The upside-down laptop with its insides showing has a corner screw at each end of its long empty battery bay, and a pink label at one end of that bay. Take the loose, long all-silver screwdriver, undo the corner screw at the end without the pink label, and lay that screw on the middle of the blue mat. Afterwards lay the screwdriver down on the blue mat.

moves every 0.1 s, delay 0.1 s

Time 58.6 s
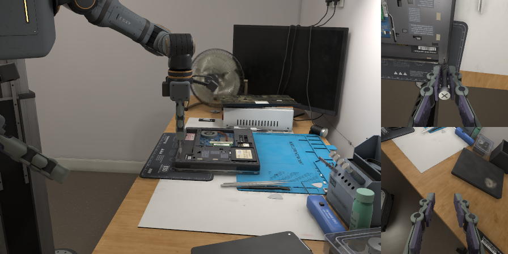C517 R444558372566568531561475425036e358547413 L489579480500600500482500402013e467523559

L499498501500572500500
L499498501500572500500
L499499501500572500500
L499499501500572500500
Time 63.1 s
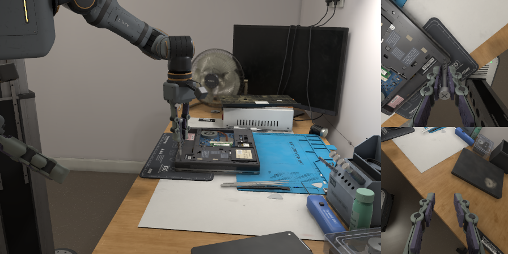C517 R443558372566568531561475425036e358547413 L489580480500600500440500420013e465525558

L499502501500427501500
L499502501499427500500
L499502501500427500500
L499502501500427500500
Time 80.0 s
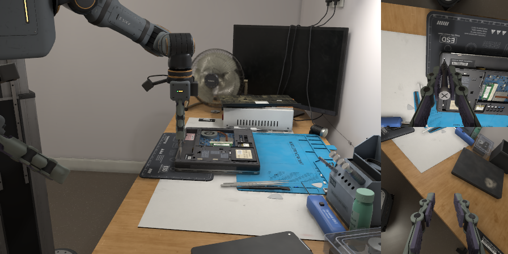C517 R444558372566568531561475425036e358547413 L489578481500600501518499598013e467523559

L498498501500572500500
L499499501499568500500
L499499501500549500500
L499499501500527500500
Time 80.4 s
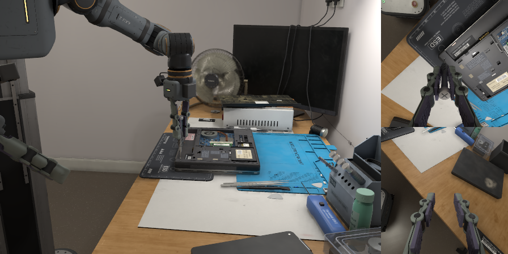C517 R444558372566568531561475425036e358547413 L489578481500600500584500555013e467521559

hold
hold
hold
hold
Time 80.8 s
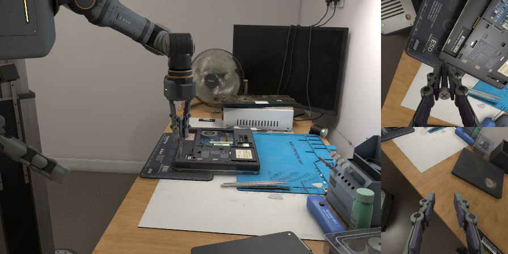C517 R444558372566568531561475425036e358547413 L489578481500600500591500542013e467522559

L498502501
L498506501500496500500
L498506501500477500500
L499503501500454500500
L499503501500437500500
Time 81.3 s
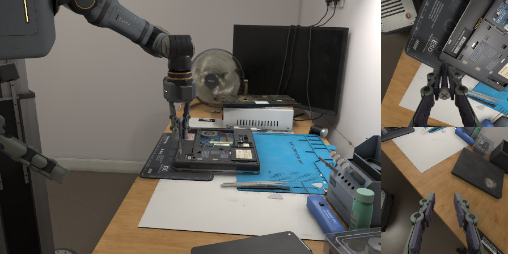C517 R443558372566568531561475425036e358547413 L489579481501600500585499553013e466524559

L499503501500430500500
L499503501500428500500
L499502501499427500500
L499503501499427500500
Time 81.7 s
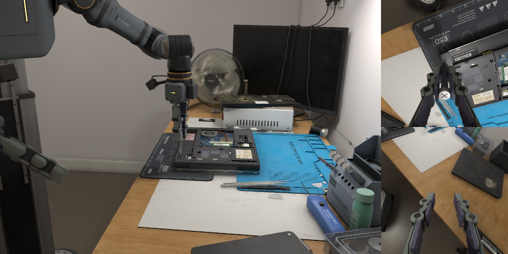C517 R443558372566568531561475425036e358547413 L489579480501600500522499598013e465525558

L499503501500427500500
L499503501500427500500
L499503501500427500500
L499503501499427500500
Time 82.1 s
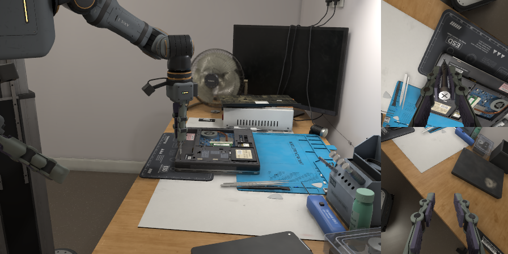C517 R443558372566568531561475425036e358547413 L489579480501600501442500581013e465525558

L499503501499427501500
L499503501499427501500
L499503501500427501500
L499503501500427501500
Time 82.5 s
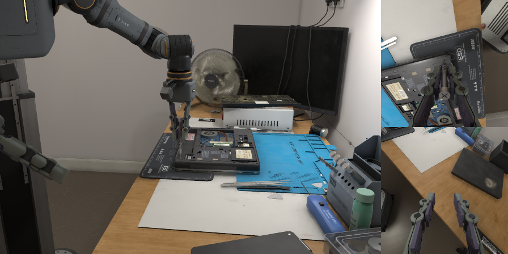C517 R443558372566568531561475425036e358547413 L489579480500600500401500511013e465525558

L499503501500427501500
L499503501500428501500
L498503501500427500500
L498503501500427500500
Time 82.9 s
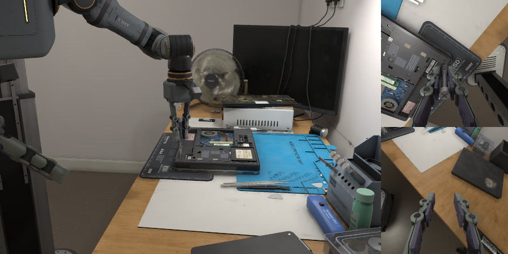C517 R443558372566568531561475425036e358547413 L489579480500600500419500442013e465525558

L498503501499427500500
L499503501499427501500
L499503501499427501500
L499503501499427501500
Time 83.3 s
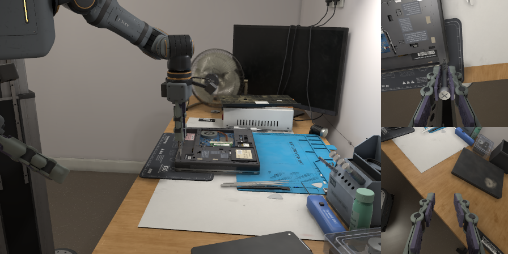C517 R443558372566568531561475425036e358547413 L489579480501600500499500400013e465525558

L499503501499427501500
L499503501499427500500
L499503501500427500500
L499503500500427500500
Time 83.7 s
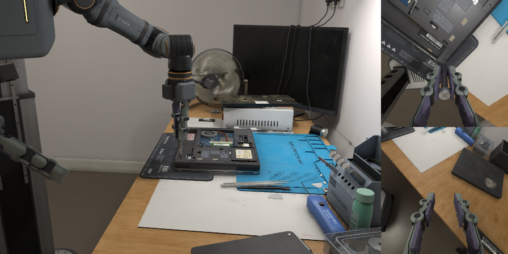C517 R443558372566568531561475425036e358547413 L489579481500600500566500425013e466524558

L499502501499431500500
L499499501499451500500
L499495501499477500500
L499494500500513500500
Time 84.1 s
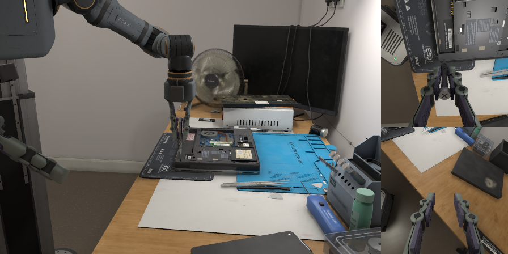C517 R443558372566568531561475425036e358547413 L489579481500600500600500496013e466523559

L498494500500542500500
L498496501500562500500
L498498501500569500500
L499499501500571500500
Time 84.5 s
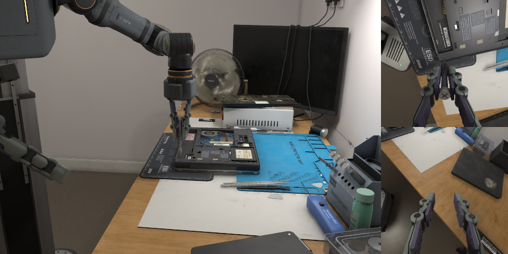C517 R444558372566568531561475425036e358547413 L489578480500600500588500452013e467522559

L499499501500572500500
L499499501500572500500
L498498501500572500500
L498498501500572500500
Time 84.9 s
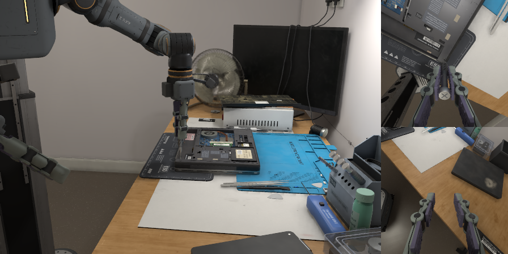C517 R444558372566568531561475425036e358547413 L489578480500600500524500403013e467522559

L498498501500572500500
L499499501500572500500
L499499501500572500500
L499499501500572500500
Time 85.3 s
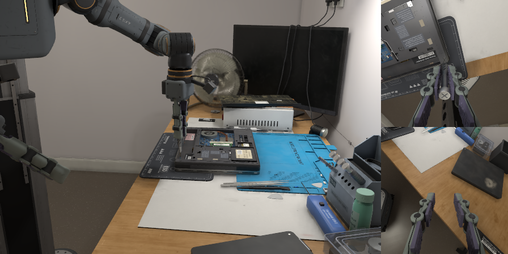C517 R444558372566568531561475425036e358547413 L489578480500600500444500417013e467523559

L498499501500573500500
L498499501500573500500
L498498501500572500500
L499498501500572500500
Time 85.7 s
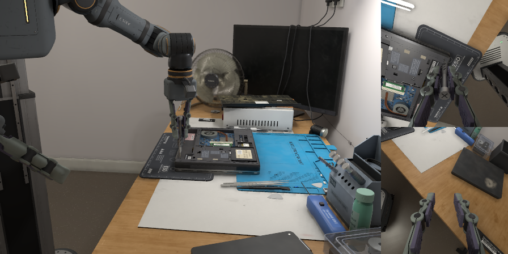C517 R444558372566568531561475425036e358547413 L489578480499600500401499487013e466524558

L499498501499572500500
L499499501499572500500
L499499502500572499500
L499499501500572499500
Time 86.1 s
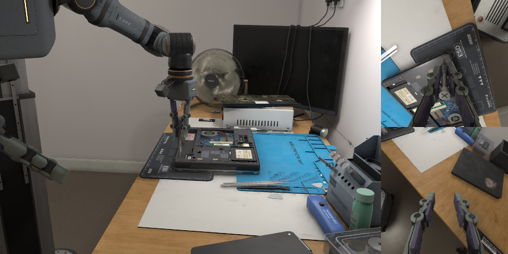C517 R444558372566568531561475425036e358547413 L489578480500600500424499565013e467522559

L499498501500572500500
L499499501500572500500
L499499501500572500500
L499499501500572500500
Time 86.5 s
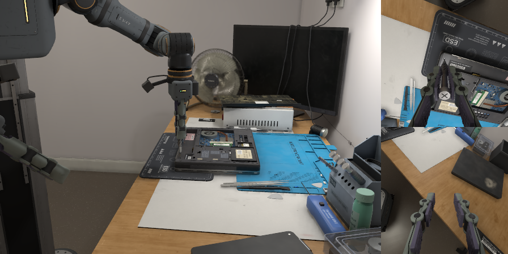C517 R444558372566568531561475425036e358547413 L489578480500600500486500599013e467523559

L498498501500572500500
L499498501500572500500
L499498501499569500500
L499499501499549500500
